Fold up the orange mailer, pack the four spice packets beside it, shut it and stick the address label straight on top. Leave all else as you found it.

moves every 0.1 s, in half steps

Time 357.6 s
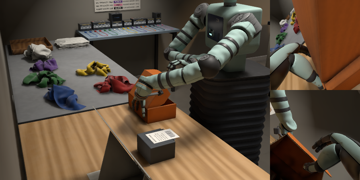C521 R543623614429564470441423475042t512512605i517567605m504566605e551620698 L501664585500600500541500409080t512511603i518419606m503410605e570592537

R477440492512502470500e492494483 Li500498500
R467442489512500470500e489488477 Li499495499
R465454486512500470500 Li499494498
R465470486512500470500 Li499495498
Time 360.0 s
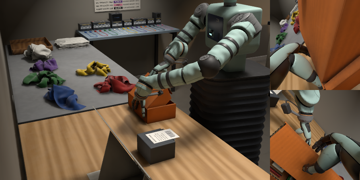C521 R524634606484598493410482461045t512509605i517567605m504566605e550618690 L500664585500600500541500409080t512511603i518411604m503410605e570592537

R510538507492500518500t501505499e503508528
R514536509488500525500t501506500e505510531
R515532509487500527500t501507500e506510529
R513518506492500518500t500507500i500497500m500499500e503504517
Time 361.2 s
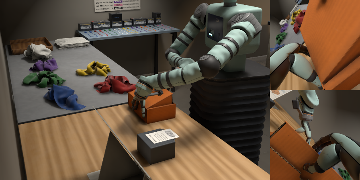C521 R529646609453586480421449466042t513511604i518566606m504566605e554623699 L500664585500600500541500409080t512511603i518411604m503410605e570592537

Rm500500499
Rt500501500i500500499
R501498503
R505500503503500493500t501502500
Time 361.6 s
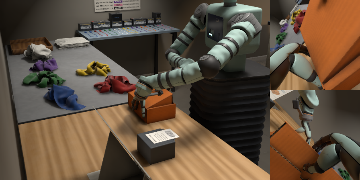C521 R529646609453586480421449466044t512510604i518566605m504566605e554623699 L500664585500600500541500409080t512511603i518411604m503410605e570592537

R510504502507500479500t501507500i500497500m500498500e501500494
R512508503512500470500i500496500e502502490
R510508502515500467500t500506499i500495500e504504486
R508508502515500467500t500505499i500495500m500496500e505502485
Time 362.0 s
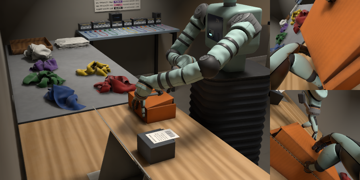C521 R532648609474596489412471462035t513517604i518564605m504566605e555624697 L500664585500600500541500409080t512511603i518411604m503410605e570592537

R505508503513500467500t499496500i500503500m500501500 Li499500500
R503512504513500467500m500502501
R501512503510500474500i500505501
R501506503505500489500i500502501m500502501
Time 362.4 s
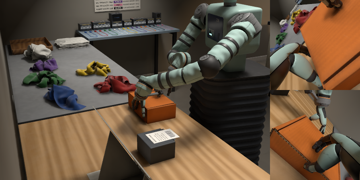C521 R533651610494600497408494461041t512513604i518568606m504566605e556624694 L501664585500600500541500409080t512511603i518411604m503410605e570592537

R501500503
Ri500499499
R501498503500500500500
R501502503503500495500i500499500
R499508502505502489500m499501500
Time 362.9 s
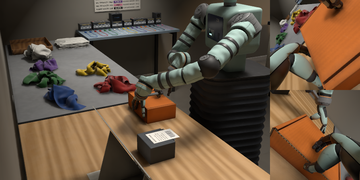C521 R533652610496600498408496461042t512512604i518567605m504567606e557624693 L501664585500600500541500409080t512511603i518411604m503410605e570592537

R499506502504502491500
Rm499500500
hold
hold
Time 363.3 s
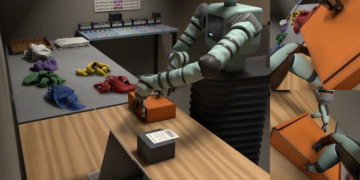C521 R533652610500600500408500461042t512512604i518566605m503567605e557624692 L501664585500600500541500409080t512511603i518411604m503410605e570592537

R511480505t500503500i500497500m500497500 L494470493500496500500t500496501i500504501m500504500
R515456509500498500500t501507500i500496500m501498500 L489444482499492502500t500490501i500510501m500510500
R509446518499486502500t501516497i500489498m501495499 L501434470498488504500t500488501i500513501m500511500
R496452531499472506500t502525493i500484496m501491498e467480542 L519434460498482508500t500487500i500512500m500511500
